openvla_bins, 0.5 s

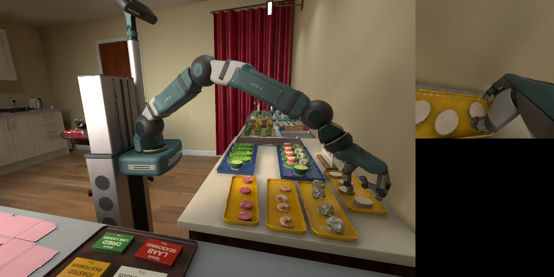R 407 138 531, 19 91 37, 69 15 -71, 29, tips 15 17 125, 15 77 126, 6 43 74. Base. Camera 314, -4 -97 -23

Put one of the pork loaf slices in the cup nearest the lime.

128 144 131 128 128 128 76 128 128 128 128 128 128 128 128 128 128 128 128
